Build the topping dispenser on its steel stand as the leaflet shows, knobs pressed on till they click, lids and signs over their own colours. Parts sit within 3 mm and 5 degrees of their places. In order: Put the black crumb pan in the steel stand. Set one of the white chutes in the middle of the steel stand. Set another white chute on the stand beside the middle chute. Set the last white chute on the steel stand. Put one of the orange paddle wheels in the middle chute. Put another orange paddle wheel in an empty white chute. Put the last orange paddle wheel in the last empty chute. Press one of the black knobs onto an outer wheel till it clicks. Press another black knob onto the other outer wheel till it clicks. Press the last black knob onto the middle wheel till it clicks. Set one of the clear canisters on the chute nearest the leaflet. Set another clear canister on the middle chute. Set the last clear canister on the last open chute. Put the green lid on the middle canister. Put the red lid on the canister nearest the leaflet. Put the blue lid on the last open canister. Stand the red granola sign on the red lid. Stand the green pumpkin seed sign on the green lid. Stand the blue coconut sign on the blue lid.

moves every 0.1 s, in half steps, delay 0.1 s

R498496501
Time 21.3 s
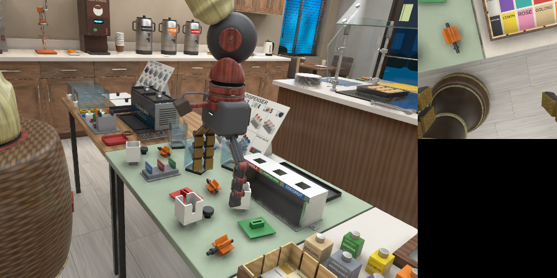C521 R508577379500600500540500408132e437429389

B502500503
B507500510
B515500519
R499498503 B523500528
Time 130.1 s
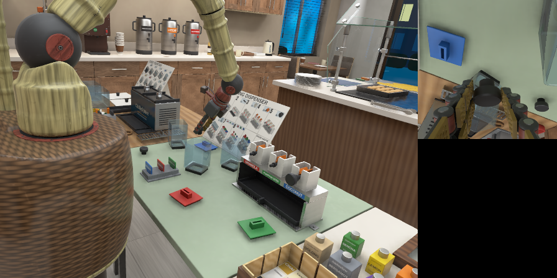C521 R499607557465581548448526418036e479464482

R551476387521486446500
R549488391521488446500e492476425
R550496393519488446500
R551502390518488444500
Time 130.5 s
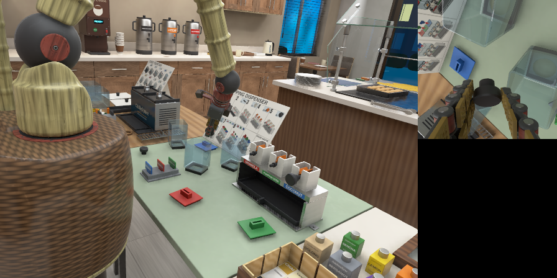C521 R509601534490580560471555422036e475453464

R551506387518488442500
R552508382517490440500
R555510379515492437500
R556508384512494436500e508552424
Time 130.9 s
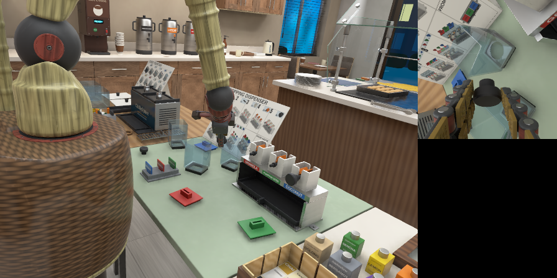C521 R519603511514570570503570429036e471457446

R552508392510494440500
R546508412508496451500
R542510442507498464500
R533508470504500478500
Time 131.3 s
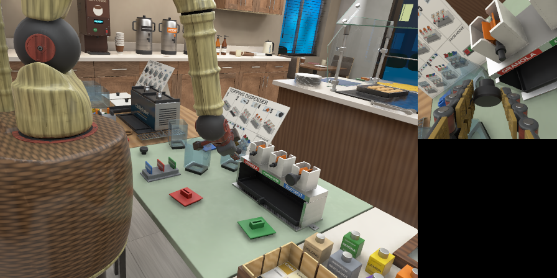C521 R530605490536554576535567435036e473467431

R520506494500502490500
R509500503499502496500
hold
hold
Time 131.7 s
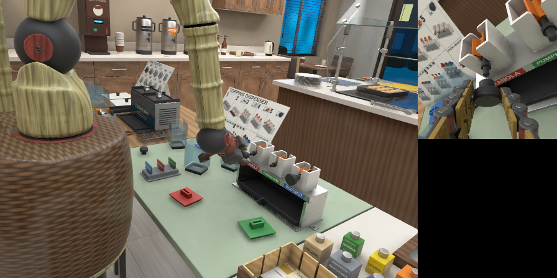C521 R535607486541549577542564436036e475472429

hold
hold
hold
hold
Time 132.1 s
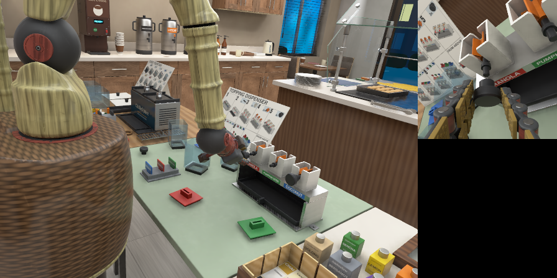C521 R535607486542549577542564436036e475472429

R497498502
R495498503
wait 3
R500496500
R504496502
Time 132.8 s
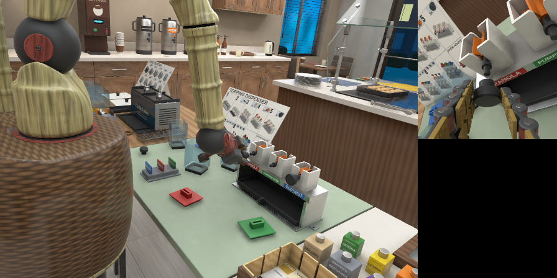C521 R535607487542549577542564436036e475472429

R506494505
R507494507
R509496506
R509496506
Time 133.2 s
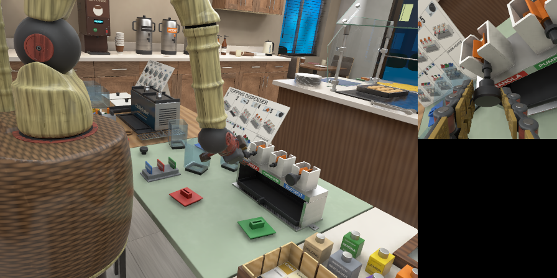C521 R536607488542549576542565436036e475472430

R509496506
R507494507
R507496507
R507496507
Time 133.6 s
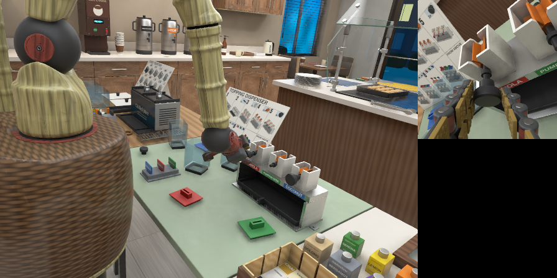C521 R538606489542549577542565436036e476473430

R507498507
R507498507
R506496505
R500496500
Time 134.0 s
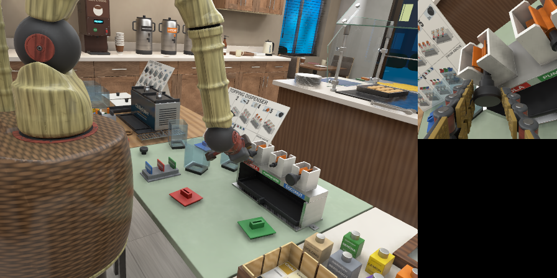C521 R541607490542549577542565436036e477474431

R493496497
R488498494
R487496492
R492496496
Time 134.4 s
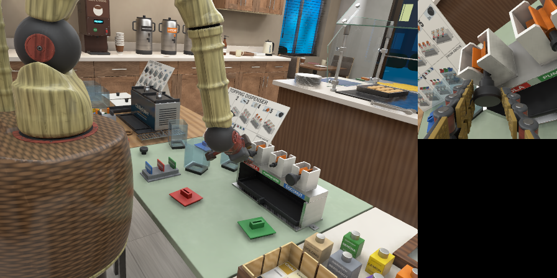C521 R540607490542549577542564436036e477473431

R501496502
R503496505
R502496503
hold
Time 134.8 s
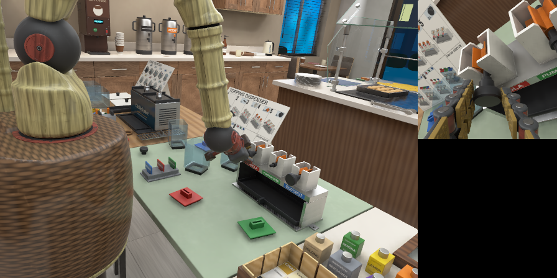C521 R540606490541549577542565436036e477473431

hold
hold
hold
R497498499500500500524
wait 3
